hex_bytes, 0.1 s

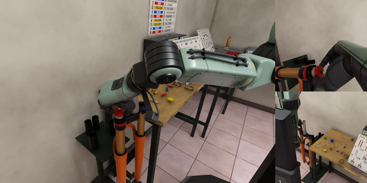R -52 299 406, 7 87 49, -99 0 15, 18, tips 20 31 148, 20 82 150, 9 54 75, -13 52 67. Base. Camera 622, 2 48 88, 100 -3 0

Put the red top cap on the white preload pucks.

8197F7826800800800FA3800800800800800800800800800800800800800800800
